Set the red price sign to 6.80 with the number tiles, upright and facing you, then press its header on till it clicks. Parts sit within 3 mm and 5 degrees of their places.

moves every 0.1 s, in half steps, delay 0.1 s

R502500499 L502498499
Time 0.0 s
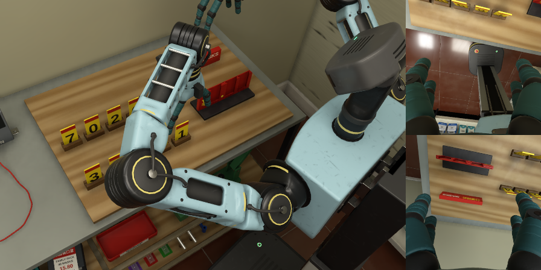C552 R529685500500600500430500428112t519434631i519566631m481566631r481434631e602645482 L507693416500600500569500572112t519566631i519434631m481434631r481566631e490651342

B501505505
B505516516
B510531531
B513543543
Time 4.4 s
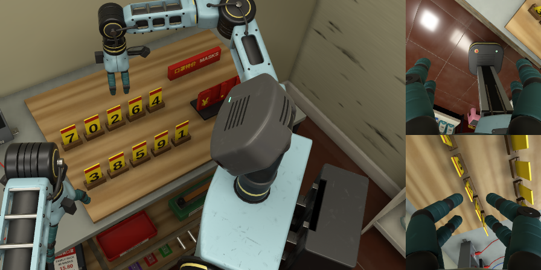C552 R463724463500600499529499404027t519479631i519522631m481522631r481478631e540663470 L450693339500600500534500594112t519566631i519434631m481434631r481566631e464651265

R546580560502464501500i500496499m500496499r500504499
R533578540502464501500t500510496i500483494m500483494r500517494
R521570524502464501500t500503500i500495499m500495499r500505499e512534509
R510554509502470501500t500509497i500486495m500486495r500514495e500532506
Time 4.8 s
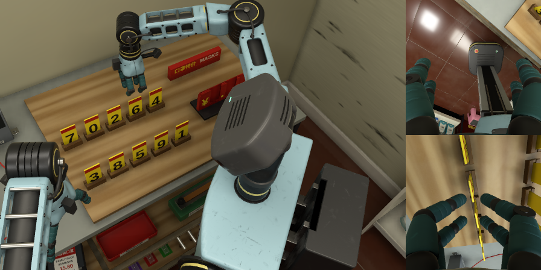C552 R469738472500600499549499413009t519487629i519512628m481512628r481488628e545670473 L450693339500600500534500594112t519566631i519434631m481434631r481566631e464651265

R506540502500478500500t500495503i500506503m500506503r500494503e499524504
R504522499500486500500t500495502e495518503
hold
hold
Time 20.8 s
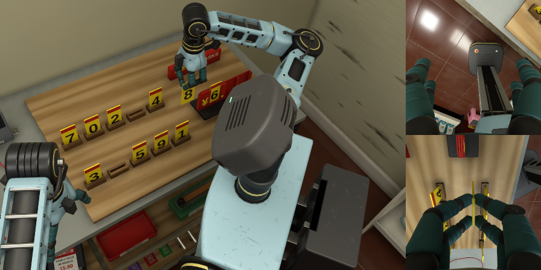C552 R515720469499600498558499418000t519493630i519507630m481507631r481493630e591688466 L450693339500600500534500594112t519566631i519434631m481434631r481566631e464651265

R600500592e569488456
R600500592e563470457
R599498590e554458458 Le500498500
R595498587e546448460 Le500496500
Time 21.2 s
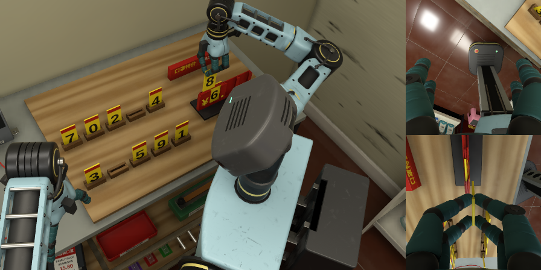C552 R530720483500600498558498418000t519493630i519507630m481507631r481493630e599687461 L450693339500600500534500594112t519566631i519434631m481434631r481566631e464651265

R585502578502500499500e533452467
R570512564
R549522544
R529528524
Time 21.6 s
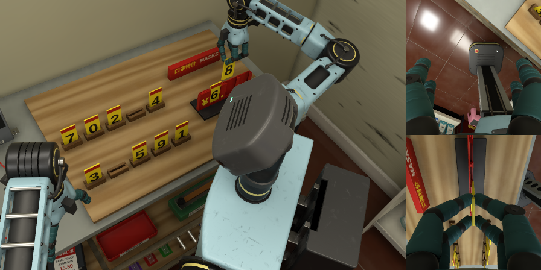C552 R544721497500600498558498418000t519493630i519507631m481507631r481493630e606679455 L451693339500600500534500594112t519566631i519434631m481434631r481566631e464651265

R514524510
R506514502
hold
hold
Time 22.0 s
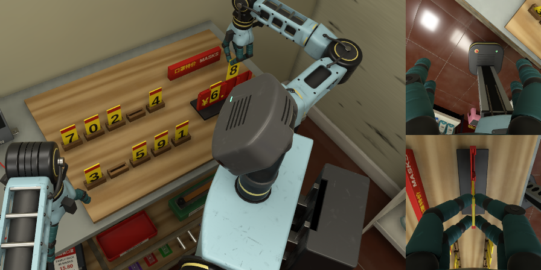C552 R547725500500600498558498418000t519493630i519507631m481507631r481493630e607679454 L450693340500600500534500594112t519566631i519434631m481434631r481566631e464651265

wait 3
R501498496
hold
hold
R502500494t500513494i500478487m500478487r500522487
R500502494498498501500
R500504494
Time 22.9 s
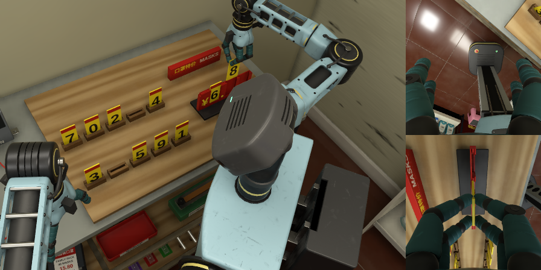C552 R547725500501600499558498418000t519493630i519507630m481507631r481493630e607679454 L450693339500600500534500594112t519566631i519434631m481434631r481566631e464651265

R501508496
R501512496
R502514499
hold
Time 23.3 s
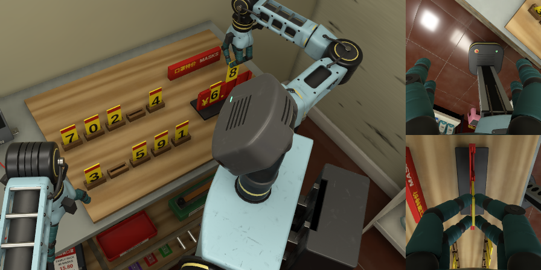C552 R547728499500600497559498419000t519493630i519507630m481507631r481493630e607679454 L450693339500600500534500594112t519566631i519434631m481434631r481566631e464651265

hold
R501500496
hold
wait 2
R501510498
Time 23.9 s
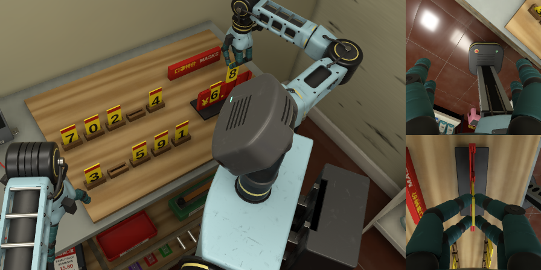C552 R547728499500600497559498419000t519493630i519507630m481507631r481493630e607679453 L450693339500600500534500594112t519566631i519434631m481434631r481566631e464651265

R501522498
R501540498
R503550497
R503558497e500504500
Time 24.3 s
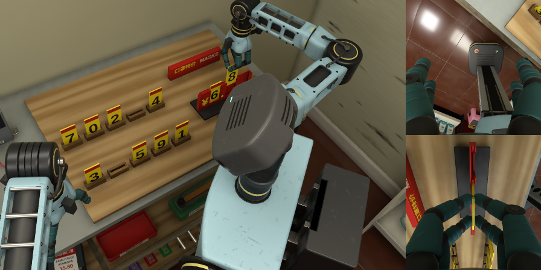C552 R547734500500600497559498419000t519493630i519507630m481507631r481493630e607679454 L450693339500600500534500594112t519566631i519434631m481434631r481566631e464651265

R503558497e497508503
R501550496
R501538496
R501526496
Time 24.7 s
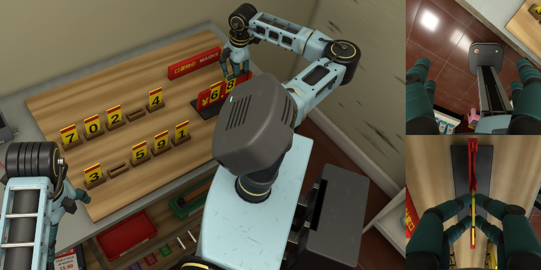C552 R547743499500600497559498419000t519493630i519507630m481507631r481493630e607679454 L450693340500600500534500594112t519566631i519434631m481434631r481566631e464651265

R501514498
R501506498
hold
hold
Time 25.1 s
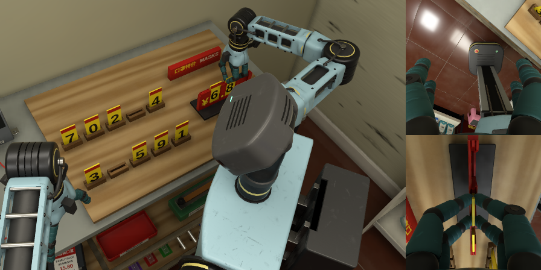C552 R547745499500600497558498419000t519493630i519507630m481507631r481493630e607679454 L450693339500600500534500594112t519566631i519434631m481434631r481566631e464650265

Rt500507497i500488494m500488494r500512494
R502494499t499500500i500499500m500500499r500501500
R501482498t500498500i500502500m500502500r500498500
R497466495t500496500i500504500m500504500r500496500
R479450486t500491500i500509500m500509500r500491500
R457444476t500491500i500509500m500509500r500491500
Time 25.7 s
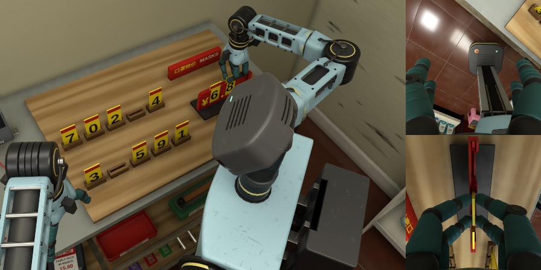C552 R547743499500600497559498419003t518490631i519510631m481510631r481490631e607679454 L450693340500600500534500594112t519566631i519434631m481434631r481566631e464650265

R423458461t500494500i500506500m500506500r500494500e469508531
R397476450500500500500r500497500
R380492444
R375496441
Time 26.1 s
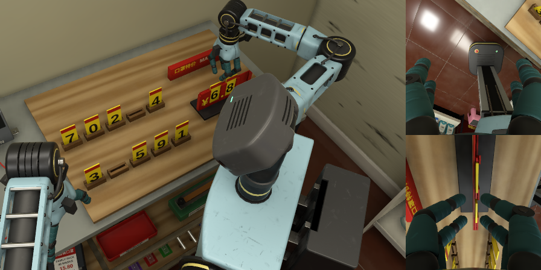C552 R536736494500600498558498419019t518482631i519518631m481518631r481483631e602680458 L450693339500600500534500594112t519566631i519434631m481434631r481566631e464650265

R374498438
R374498438501500502500
R374498438
R374498438
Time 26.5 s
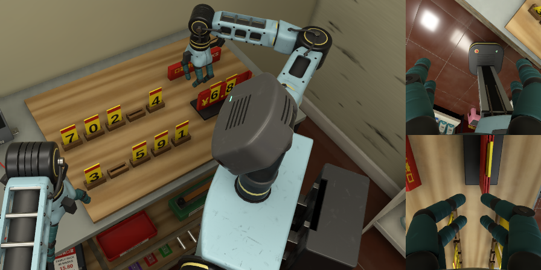C552 R514736485501600498558498419019t518482631i519518631m481518631r481482631e588681468 L450693340500600500534500594112t519566631i519434631m481434631r481566631e464650265

R374500438
R374500438
R374500438
R374498438
